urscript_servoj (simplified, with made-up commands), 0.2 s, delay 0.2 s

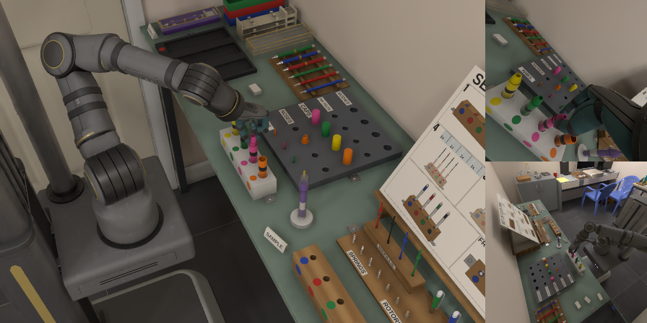R joints 79 -57 45 140 68 67 -59, 359 -9 95, 0 0 -100, 100 1 0, 3, tips 13 27 105, 13 50 106, 6 37 57. Torso joints 400. Base. Camera 57 -767 872, 24 65 -72, 92 -38 -4
servoj([1.3805, -1.0020, 0.7903, 2.4354, 1.1844, 1.1724, -1.0241])
rq_move(244)
set_thumb([0.013, 0.027, 0.105])
set_index([0.013, 0.050, 0.106])
set_middle([0.006, 0.037, 0.057])
set_torso([0.400])
set_base([0.000, 0.000, 0.0000])

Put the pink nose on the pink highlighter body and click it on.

servoj([1.3703, -1.0010, 0.8072, 2.4577, 1.2007, 1.1476, -1.0335])
rq_move(254)
set_thumb([0.014, 0.033, 0.103])
set_index([0.014, 0.043, 0.105])
set_base([0.000, 0.000, -0.0003])
